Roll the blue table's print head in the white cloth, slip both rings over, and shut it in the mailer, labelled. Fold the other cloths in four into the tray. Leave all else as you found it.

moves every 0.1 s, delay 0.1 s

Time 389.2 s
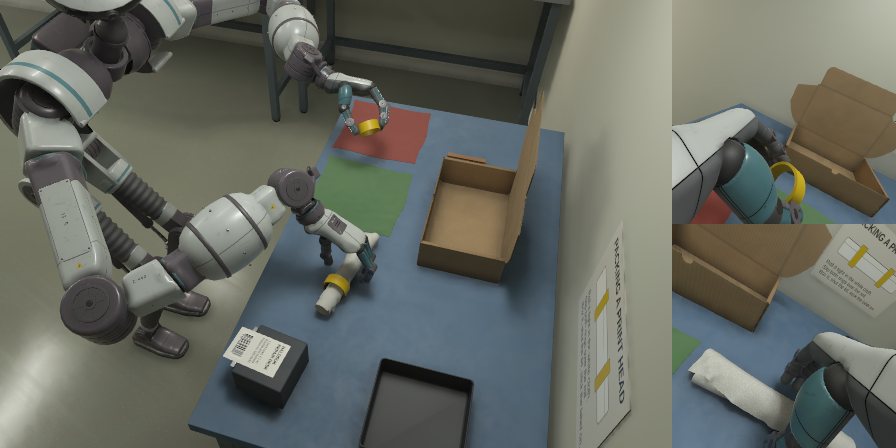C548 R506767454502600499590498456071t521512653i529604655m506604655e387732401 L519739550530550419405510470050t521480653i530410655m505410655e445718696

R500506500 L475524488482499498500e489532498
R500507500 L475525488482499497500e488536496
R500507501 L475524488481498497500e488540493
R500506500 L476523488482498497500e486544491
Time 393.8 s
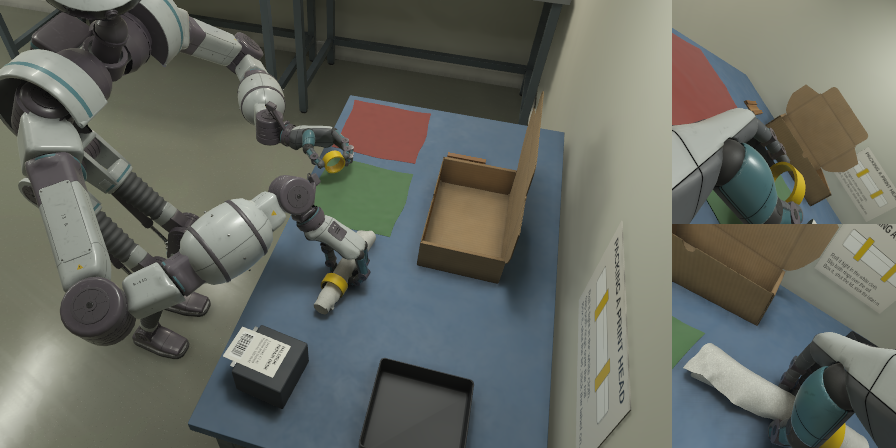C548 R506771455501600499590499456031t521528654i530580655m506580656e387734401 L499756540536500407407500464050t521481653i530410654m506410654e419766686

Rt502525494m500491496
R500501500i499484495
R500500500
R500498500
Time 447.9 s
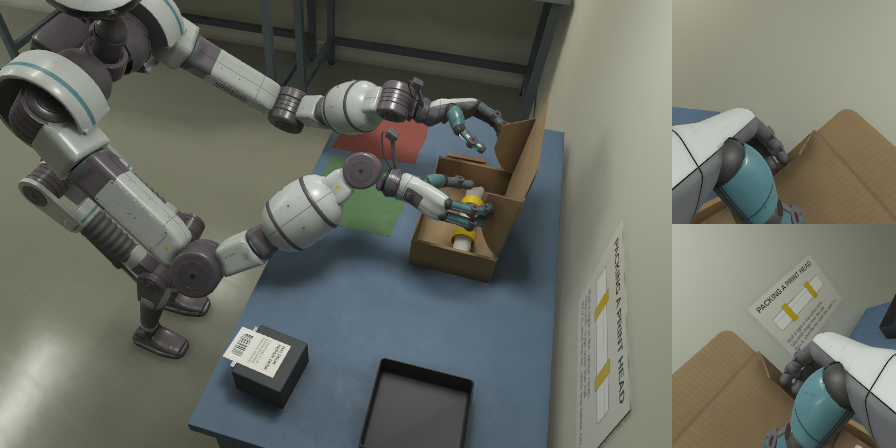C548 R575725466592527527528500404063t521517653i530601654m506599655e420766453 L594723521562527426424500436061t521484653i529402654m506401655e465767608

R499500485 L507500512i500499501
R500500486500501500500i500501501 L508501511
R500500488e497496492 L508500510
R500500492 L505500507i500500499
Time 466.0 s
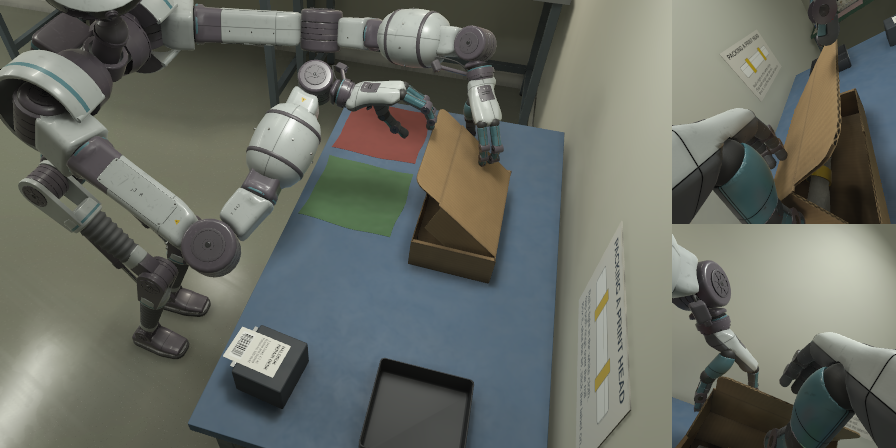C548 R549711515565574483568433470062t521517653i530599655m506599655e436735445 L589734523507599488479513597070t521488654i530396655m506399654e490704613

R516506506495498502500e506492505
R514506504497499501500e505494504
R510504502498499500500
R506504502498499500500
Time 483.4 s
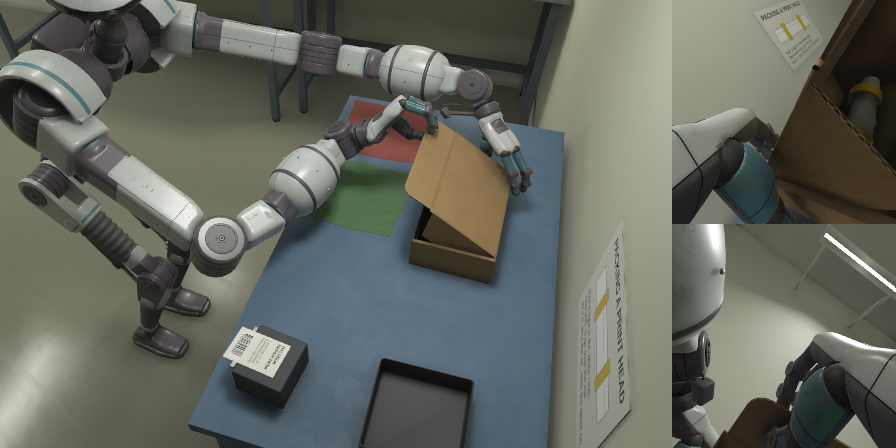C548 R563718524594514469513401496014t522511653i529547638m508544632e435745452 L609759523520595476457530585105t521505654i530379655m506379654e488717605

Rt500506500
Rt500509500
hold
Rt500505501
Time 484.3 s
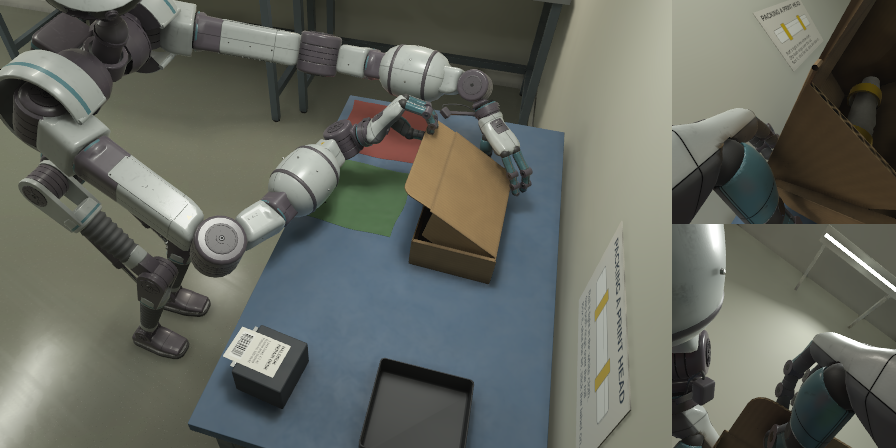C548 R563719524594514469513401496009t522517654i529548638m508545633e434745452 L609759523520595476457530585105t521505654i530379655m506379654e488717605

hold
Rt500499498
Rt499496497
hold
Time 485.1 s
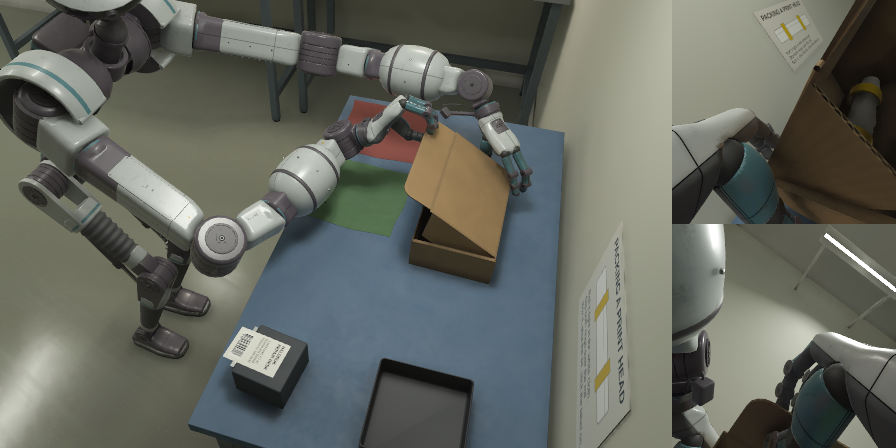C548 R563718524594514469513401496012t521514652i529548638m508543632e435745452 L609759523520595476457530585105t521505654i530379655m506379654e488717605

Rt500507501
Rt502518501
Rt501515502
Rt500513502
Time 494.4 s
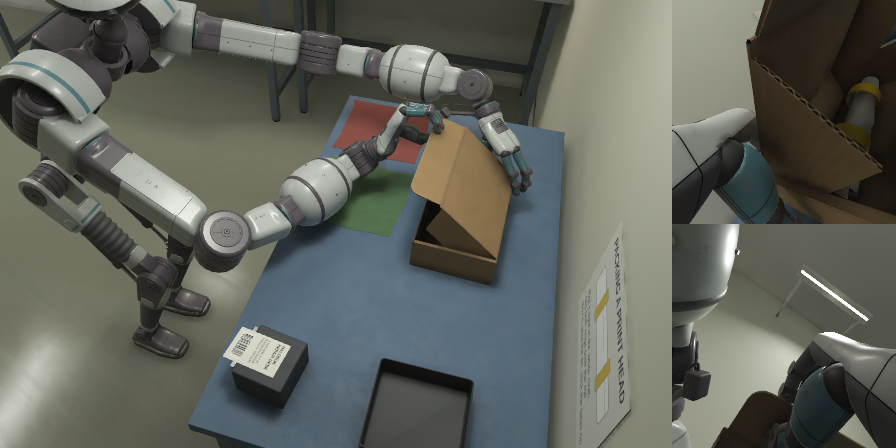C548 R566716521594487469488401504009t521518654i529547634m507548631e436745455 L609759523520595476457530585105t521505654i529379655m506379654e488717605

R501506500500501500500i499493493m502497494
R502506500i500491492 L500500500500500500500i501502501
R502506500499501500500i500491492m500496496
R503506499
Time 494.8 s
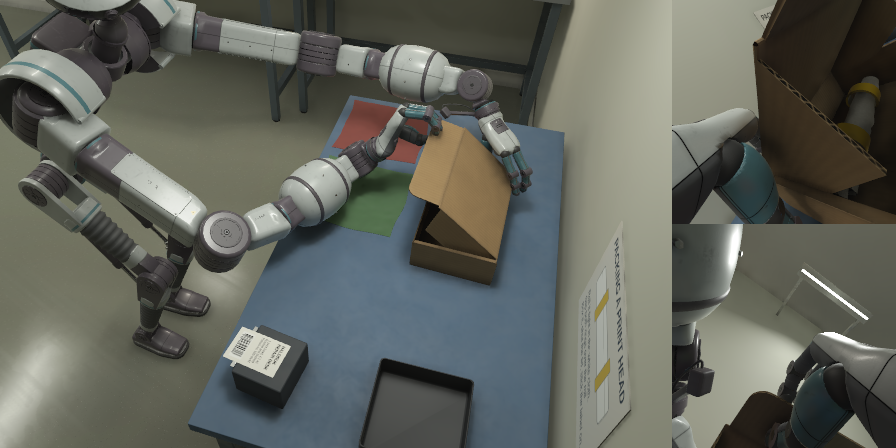C548 R565718521594488468489401504007t521519654i529545632m509548628e436746456 L609759523520595476457530585105t521505654i530378655m506379654e488717605

R503506499500501500500e503499503
R503506499
R503506499500501500500 Li501503500
R504506499500501501500 Li501504500
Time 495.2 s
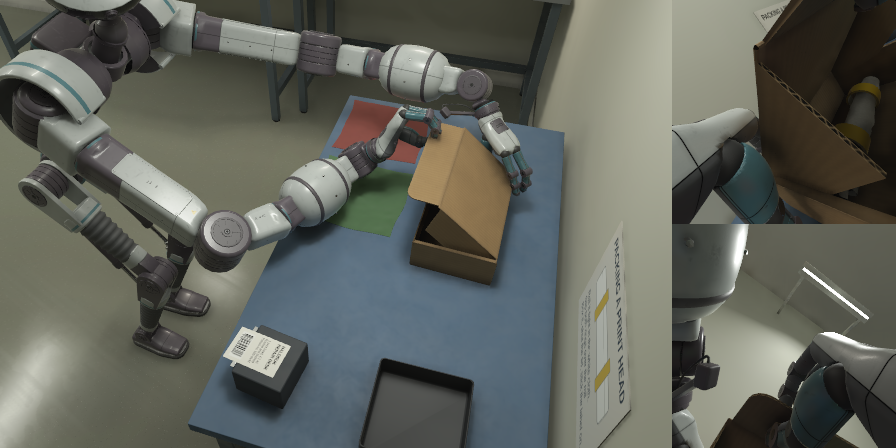C548 R566720521594489467490401504003t521521654i529543630m508546626e436746456 L609759523520595476457530585106t521505654i530378655m506379654e488717605

R504506499i500503504m499503506
R504506499500500501500i500506507m499505508
R504507499500500501500i500507508m499507509
R504506499501500501500t501509500i500504505m500505506
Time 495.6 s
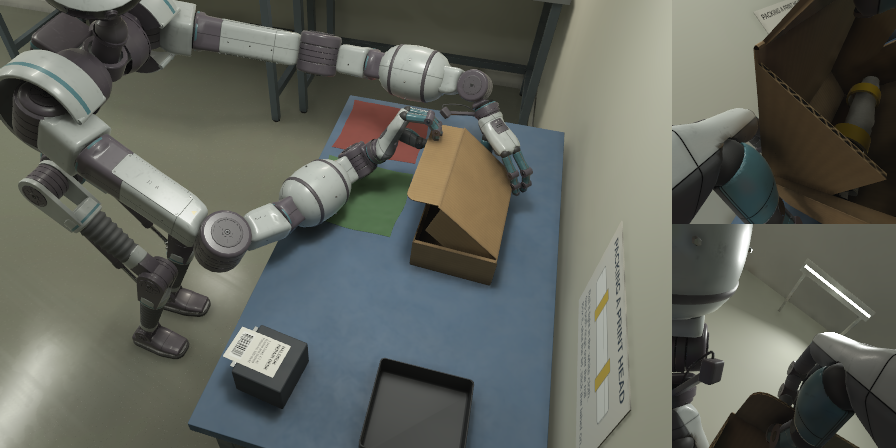C548 R566722521594491467492400503002t521526654i529548636m507550633e436746456 L609759523520595477457530585105t521505654i530379654m506379654e488717605

R503506499501500501500t501511499i500498499m500501501 Li500503501
R503505499500500502500t501513499i500491492m500495494
R504505498500500502500
R505505498500500502500i499490491m501492491 Li501503501
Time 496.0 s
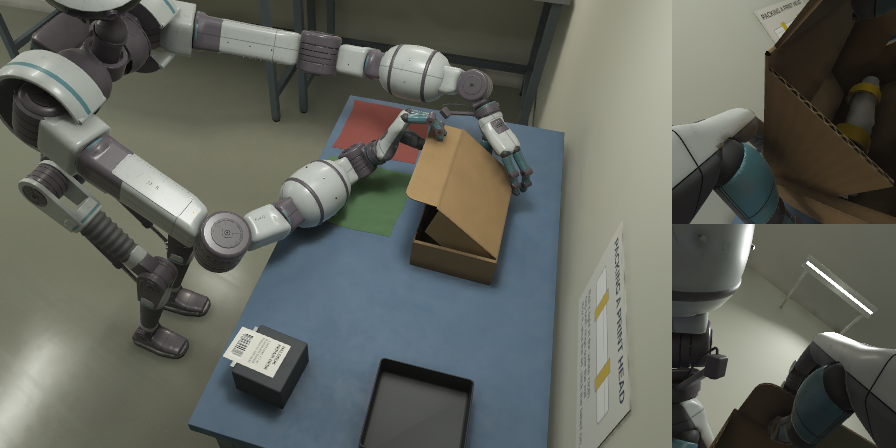C548 R567723521594494467495400502000t522531654i529551638m507553635e436747456 L609759523520595477457530585105t521505654i529379654m506379654e488717605

R505505498501500502500i498488488m502490488
R505505498i498488488m503489487
R505505498500500501500i498488488
R505505498500500501500i499489491m502490491
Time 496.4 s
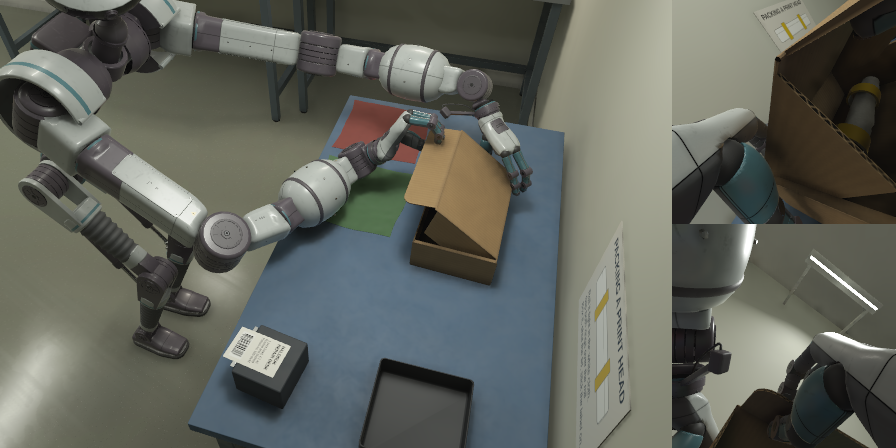C548 R568725521594497467497400501000t521528655i529546632m508547628e436747457 L609759523520595477457530585105t521505654i530378655m506379654e488717605

R504504498i500490493m500492495 Li501504501
R504504498
hold
R504505498500500500500 Li501505501
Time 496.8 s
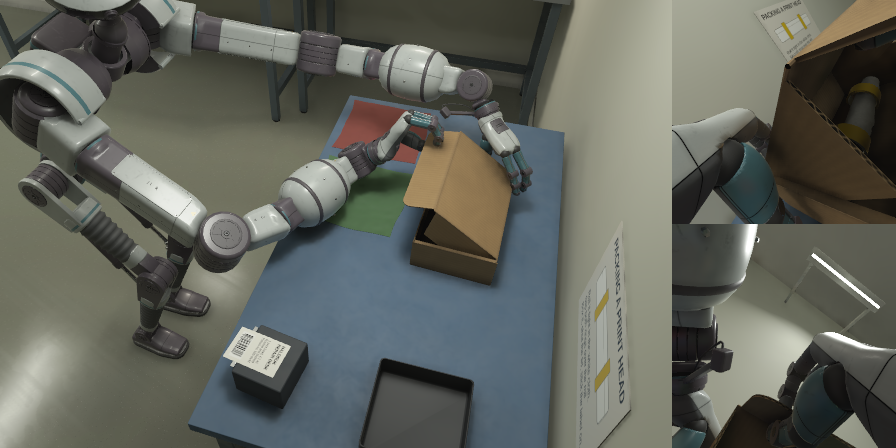C548 R568725521594498467498400501000t521525655i529542630m508543626e436748457 L609759523520595477457530585106t521505654i530378655m506379654e488717605

hold
hold
Li501506501
R505504497
R505503497
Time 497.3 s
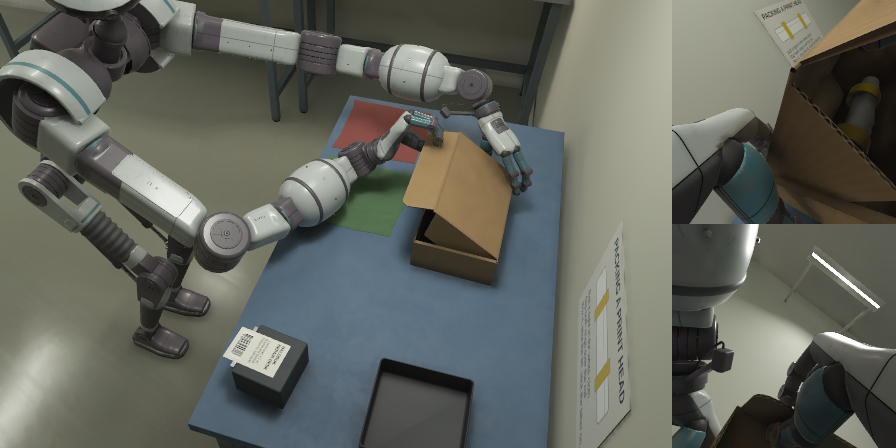C548 R568725521594499466499400500000t521525655i529542630m508543626e436748457 L609759523520595477456530585105t521505654i529379655m506379654e488717605

R505502497499500499500 Li502505501
R505500497499500498500
R505498497 Li502506501
R505497497499499497500 Li502506501
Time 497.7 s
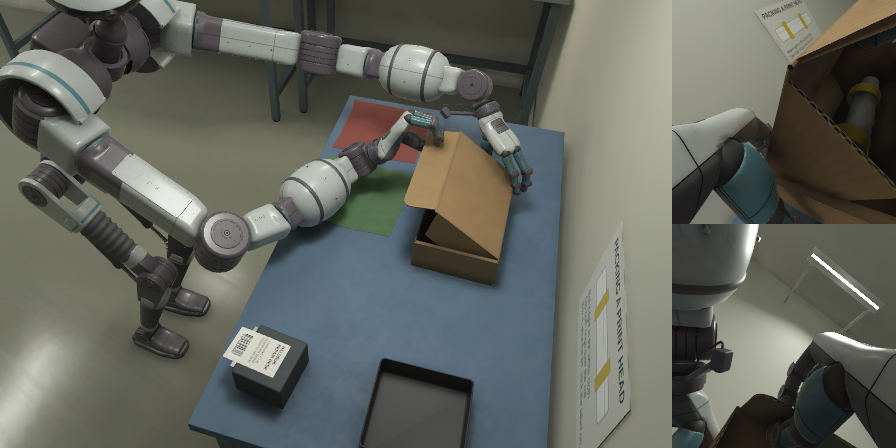C548 R568724520594498466498400501000t521524655i529542630m508543626e436747457 L609759523520595477456530585105t521505654i529379654m506379654e488717605

R505496497
R504495497499500497500
R504494497499500497500e504493500
R505495497499500497500 Li502505501
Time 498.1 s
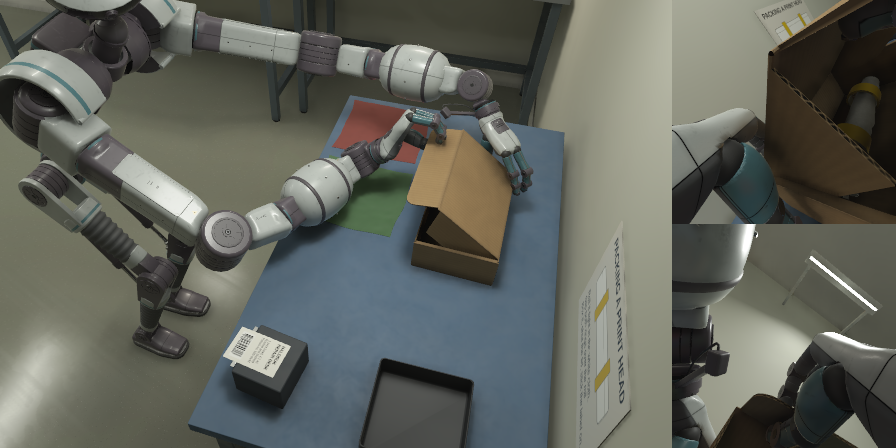C548 R569722520594495466495400501000t521524655i529541630m508543626e437746457 L609759523520595477456530585105t521505654i530380655m506379654e488717605

R505494496499500497500
R505495497499500497500
R506495497 Li501504501
R506496497499499497500
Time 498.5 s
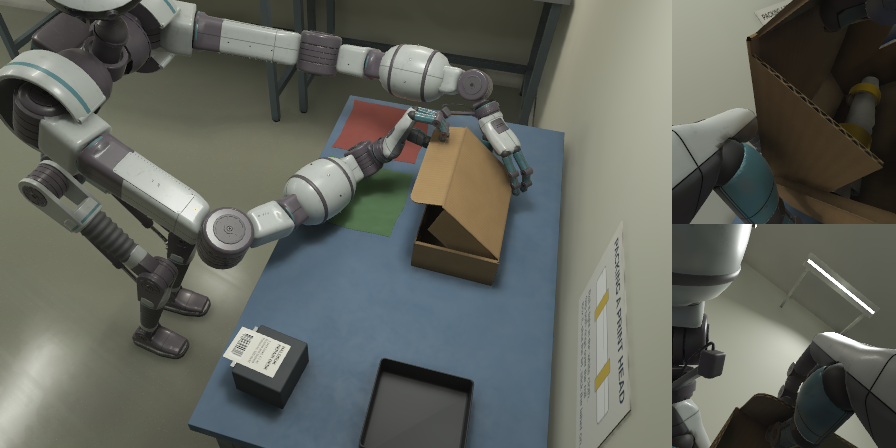C548 R571719519594492466493400502000t521524655i529541630m508543626e438744458 L609759523520595476457530585105t521505654i531380655m506379654e488717605

R506496497
R505497497499500498500
R504498498 Li500503501
hold
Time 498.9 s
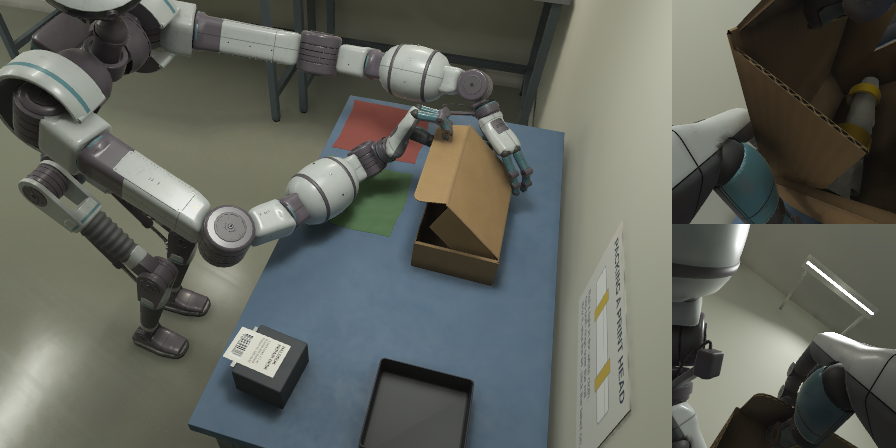C548 R572718519594491466491400503000t521524655i529541630m508543626e439743458 L609759523520595476457530585105t521505654i530380655m506379654e488717605

hold
Ri500500497m500499494
Ri499499496m499494490
hold
Rt501516498
Rt502516498i500498496 Li501503500
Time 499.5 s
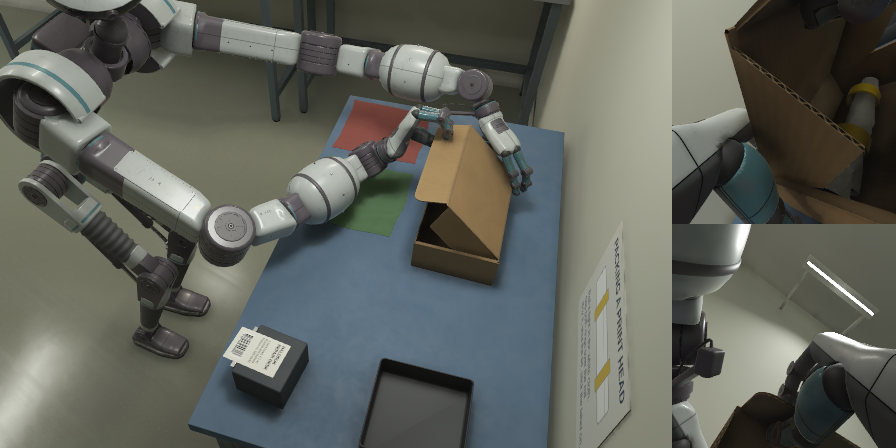C548 R573718519594491466492400503000t521525655i529543629m507544624e439743458 L609759523520595476457530585105t521505654i530380655m506379654e488717606

hold
hold
Li500502500
hold
Li500501500
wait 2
Rt501484499i501538527m499532530
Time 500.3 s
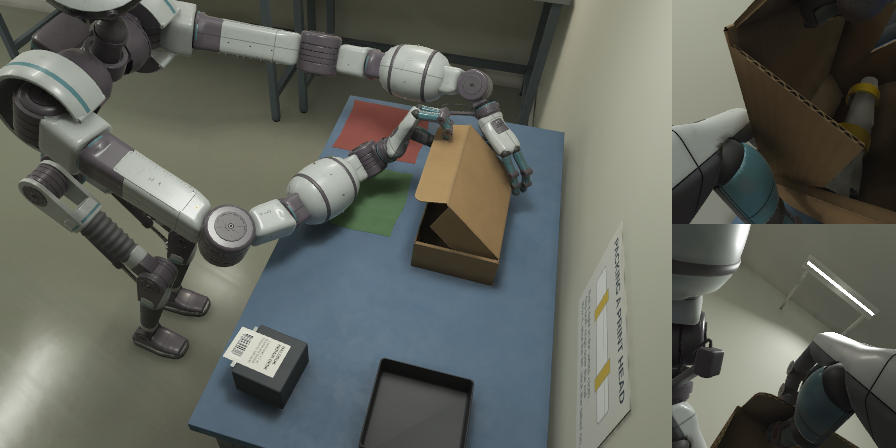C548 R572718519594491466492400503000t521525655i529543628m507544624e439743458 L609759523520595476457530585105t521505654i530380654m506379654e488717606

Rt501491499i501535526m499531530
R501500499t501499499i500526517m499526523 Li501501501
Rt501508499i500505501m499516504
Rt501509499 Li501500501
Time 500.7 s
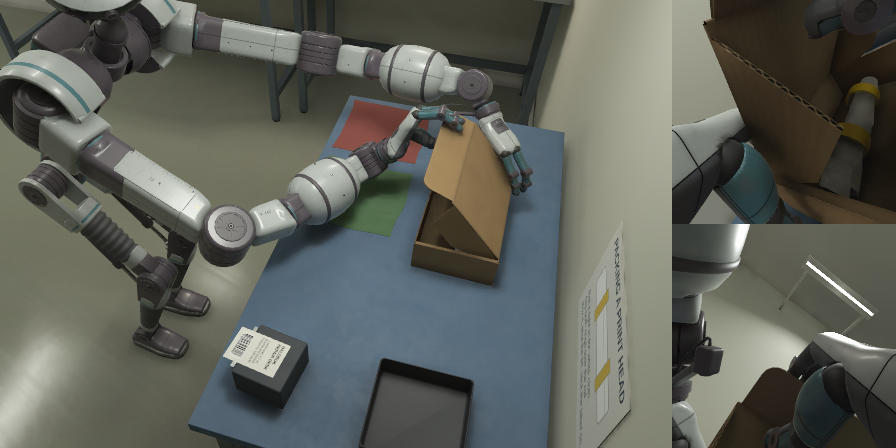C548 R573718518594490466491400503032t522522654i530575653m506575653e439743458 L609759523520595476457530585105t521505654i530380655m506379654e488717606

Rt500492499i500513502m500513501
Rt499493499 Li500501500
Rt499497500i500510502
Rt500506500
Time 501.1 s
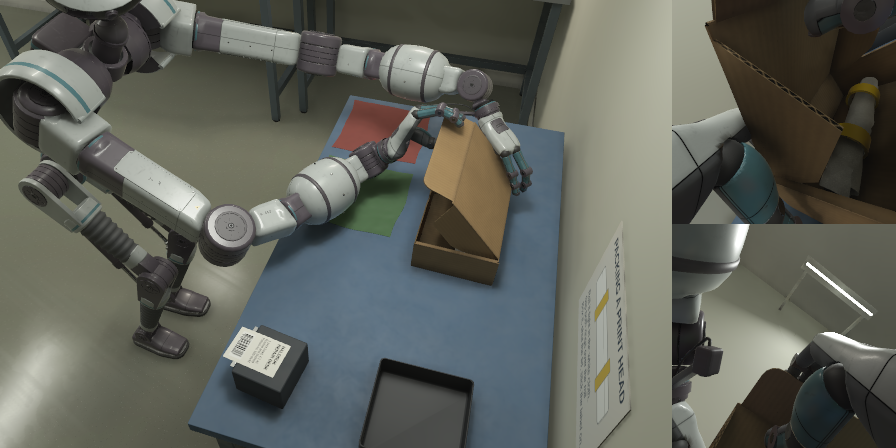C548 R573718518594490466491401503049t522518653i530588655m506587654e439743458 L609759523520595476457530585105t521505654i530379655m506379654e488717606

Rt500509500
Rt500510499i500496499m500498500
Rt500503500i500500499m500501500
Rt500501500i500501500m500501500
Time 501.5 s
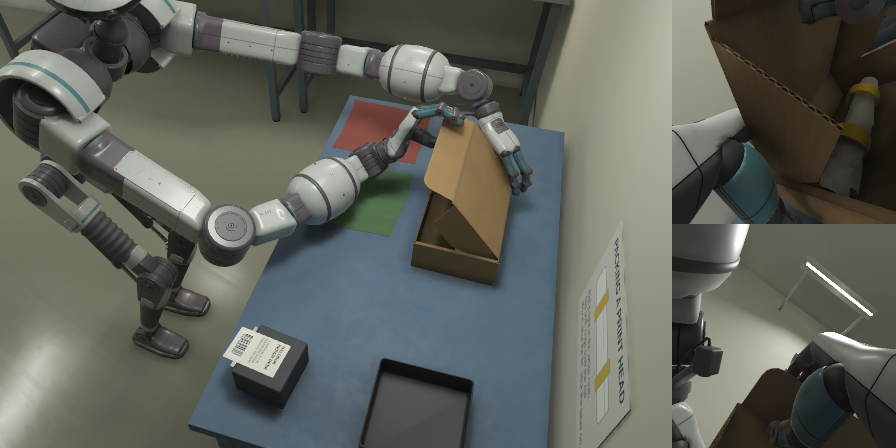C548 R573718518594490466490401503038t522528653i530586654m506587654e439743458 L609759523520595476457530585105t521505654i530379655m506379654e488717606

hold
R499500500
R498499501
R496499501500500501500
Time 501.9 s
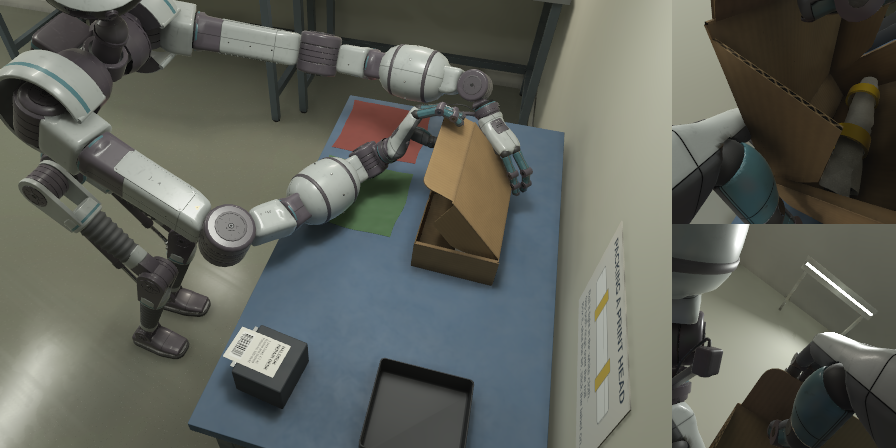C548 R572718518594490466491401503040t522528653i530588655m506588654e439743458 L609759523520595476457530585105t521505654i530379655m506379654e488717606

R494499502
R492499502501499502500 Li500501500
R492499502501499502500
R492498502501499502500
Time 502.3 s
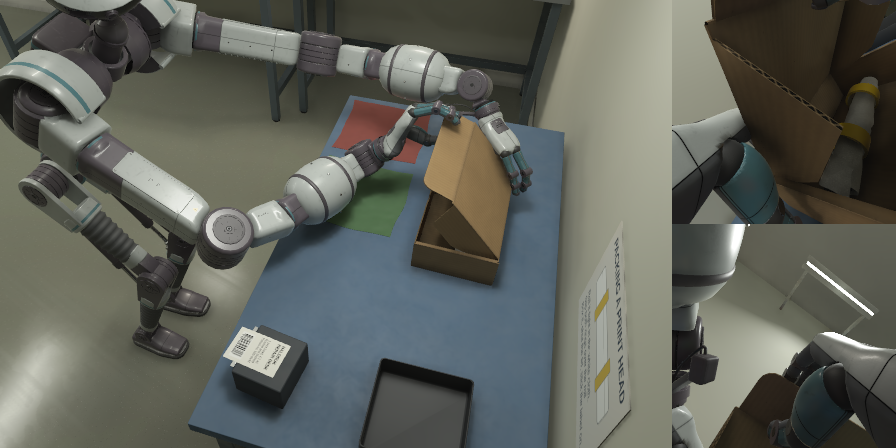C548 R570717519594493467493400502040t522528653i530588655m506588654e437744456 L609759523520595476457530585105t521505654i530379655m506379654e488717606

R492499503501500502500
R492498504501500503500e497499494
R492499503
R492498502500500502500
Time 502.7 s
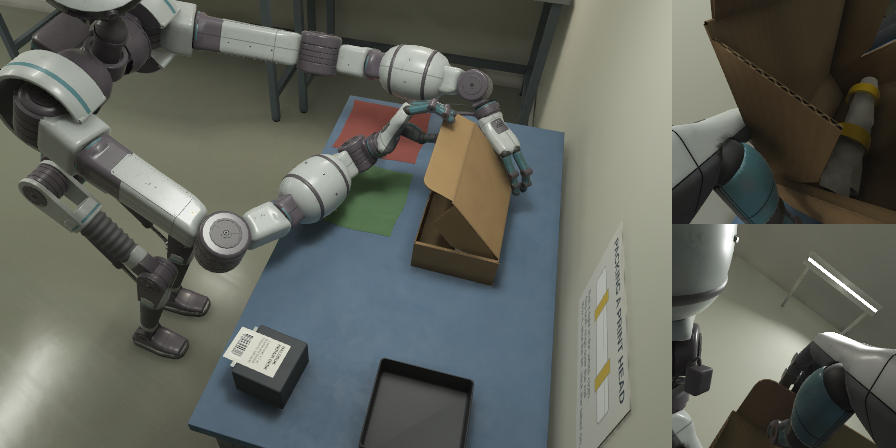C548 R566716521594496467496400501040t522528653i530588655m506588654e436744454 L609759523520595476457530585105t521505654i530379655m506379654e488717606

R493500502
R495498502501499501500
R496499501501499501500
hold
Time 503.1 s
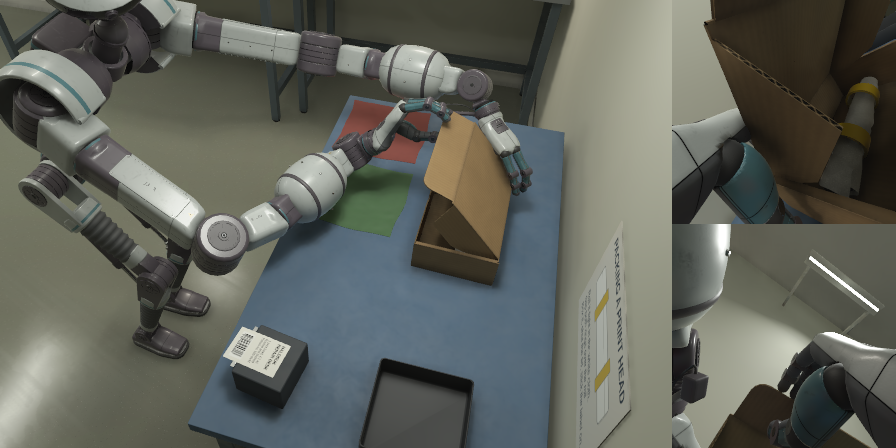C548 R564716521595498468498400500040t522528653i530588655m506588654e435745453 L609759523520595476457530585105t521505654i530379655m506379654e488717606

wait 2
Rt500501500i500498500m500499500
Rt500505500i500495500m500495500
hold
Ri500495500m500495500
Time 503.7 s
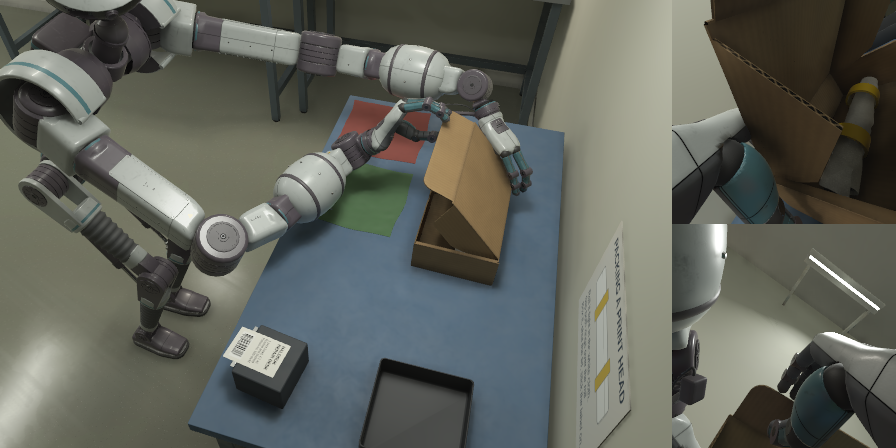C548 R564716521595498468498400500035t522530653i530585655m506585654e435745452 L609759523520595476457530585105t521505654i530379655m506379654e488717606

Rt500504500i500495500m500495500
Ri500495500m500495500 Li501500500
Rt500504500i500495500m500495500
Rt500504500i500495500m500495500
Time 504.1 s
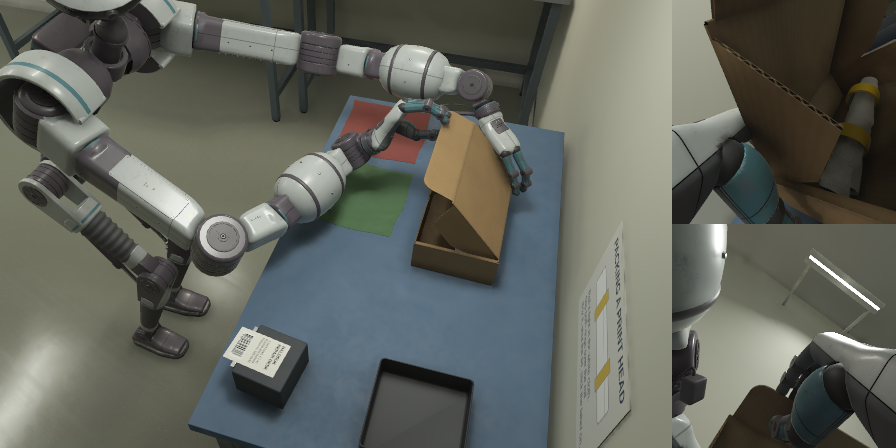C548 R564716521595498468498400500024t522535653i530579655m506579654e435745452 L609759523520595476457530585105t521505654i530379654m506379654e488717606

Rt499504500i500495500m500495500
Rt499504500i500499500m499500500
Rt500504500i500501500m500502500
Rt500504500
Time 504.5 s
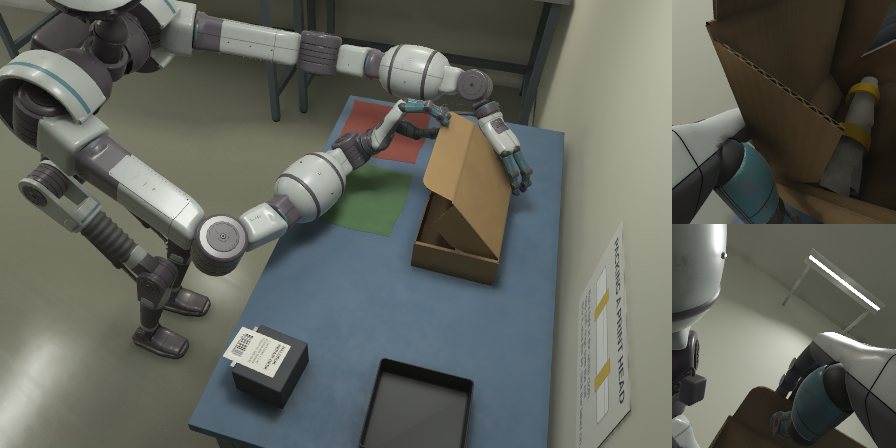C548 R564716521595498468498400500016t521539653i530576655m506576655e435745452 L609759523520595476457530585105t521505654i530379654m506379654e488717606

Rt500504500
Rt500504500 Li500501501
Rt500504500
Rt500504500
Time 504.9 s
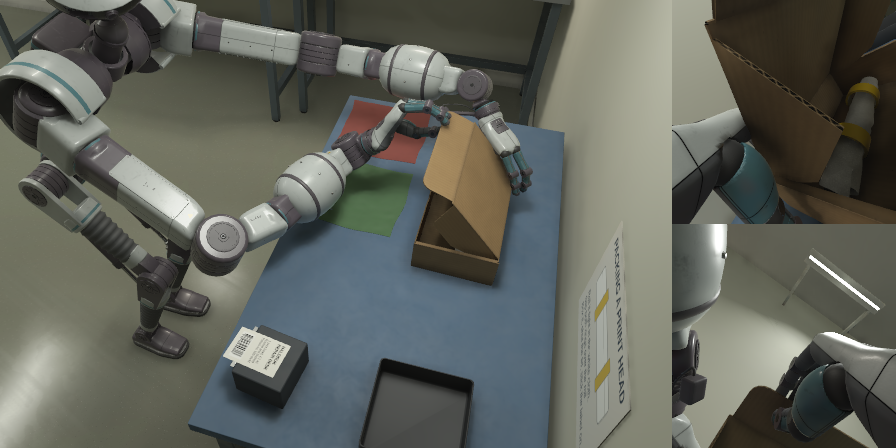C548 R564716521595498468498400500013t522544653i530577655m506578655e435745452 L609759523520595476457530585105t521505654i530379655m506379654e488717606

Rt500504500
Rt500504500 Li500502500
Rt500504500
Rt500500499i500498500m500499500
